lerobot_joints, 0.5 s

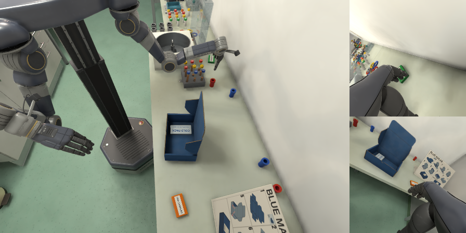R joints 56 27 -27 125 61 -115 -31, 368 -234 254, 6 6 -100, 70 71 9, 96, tips 15 -12 123, 21 106 124, 4 106 125, -12 107 122, -28 104 102. L joints 59 40 -1 62 -34 -87 57, 261 707 97, -8 -4 -100, 50 -86 0, 96, tips 15 12 123, 21 -106 124, 4 -106 125, -13 -106 122, -28 -104 102. Torso joints 646. Base. Camera 820 -116 838, -44 36 -82, 63 78 0
{"right_j1.pos": 56.0, "right_j2.pos": 26.5, "right_j3.pos": -27.1, "right_j4.pos": 124.9, "right_j5.pos": 60.8, "right_j6.pos": -115.4, "right_j7.pos": -30.7, "right_grip.pos": 100, "right_thumb_x.pos": 14.7, "right_thumb_y.pos": -11.9, "right_thumb_z.pos": 123.1, "right_index_x.pos": 21.1, "right_index_y.pos": 105.8, "right_index_z.pos": 124.2, "right_middle_x.pos": 4.2, "right_middle_y.pos": 106.5, "right_middle_z.pos": 125.4, "right_ring_x.pos": -12.1, "right_ring_y.pos": 106.7, "right_ring_z.pos": 122.0, "right_little_x.pos": -28.2, "right_little_y.pos": 104.3, "right_little_z.pos": 102.3, "left_j1.pos": 59.4, "left_j2.pos": 39.8, "left_j3.pos": -0.8, "left_j4.pos": 62.2, "left_j5.pos": -33.9, "left_j6.pos": -86.9, "left_j7.pos": 57.0, "left_grip.pos": 100, "left_thumb_x.pos": 14.9, "left_thumb_y.pos": 12.1, "left_thumb_z.pos": 123.0, "left_index_x.pos": 21.1, "left_index_y.pos": -105.6, "left_index_z.pos": 124.3, "left_middle_x.pos": 4.2, "left_middle_y.pos": -106.3, "left_middle_z.pos": 125.3, "left_ring_x.pos": -12.6, "left_ring_y.pos": -106.4, "left_ring_z.pos": 122.0, "left_little_x.pos": -28.0, "left_little_y.pos": -104.2, "left_little_z.pos": 102.3, "t1.pos": 645.5, "forward.pos": 0.0, "left.pos": 0.0, "turn_left.pos": 0.0}

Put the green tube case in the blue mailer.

{"right_j1.pos": 56.0, "right_j2.pos": 26.5, "right_j3.pos": -27.1, "right_j4.pos": 124.8, "right_j5.pos": 60.8, "right_j6.pos": -115.3, "right_j7.pos": -30.8, "right_grip.pos": 100, "right_thumb_x.pos": 14.7, "right_thumb_y.pos": -12.1, "right_thumb_z.pos": 123.2, "right_index_x.pos": 21.2, "right_index_y.pos": 105.9, "right_index_z.pos": 124.4, "right_middle_x.pos": 4.3, "right_middle_y.pos": 106.7, "right_middle_z.pos": 125.3, "right_ring_x.pos": -12.1, "right_ring_y.pos": 106.7, "right_ring_z.pos": 122.0, "right_little_x.pos": -28.1, "right_little_y.pos": 104.4, "right_little_z.pos": 102.5, "left_j1.pos": 63.2, "left_j2.pos": 44.2, "left_j3.pos": 1.3, "left_j4.pos": 50.3, "left_j5.pos": -36.4, "left_j6.pos": -82.3, "left_j7.pos": 64.1, "left_grip.pos": 100, "left_thumb_x.pos": 14.9, "left_thumb_y.pos": 12.0, "left_thumb_z.pos": 123.2, "left_index_x.pos": 21.1, "left_index_y.pos": -105.8, "left_index_z.pos": 124.2, "left_middle_x.pos": 4.2, "left_middle_y.pos": -106.2, "left_middle_z.pos": 125.2, "left_ring_x.pos": -12.5, "left_ring_y.pos": -106.4, "left_ring_z.pos": 122.1, "left_little_x.pos": -28.0, "left_little_y.pos": -103.9, "left_little_z.pos": 102.6, "t1.pos": 645.6, "forward.pos": 0.1, "left.pos": -0.2, "turn_left.pos": 0.0}
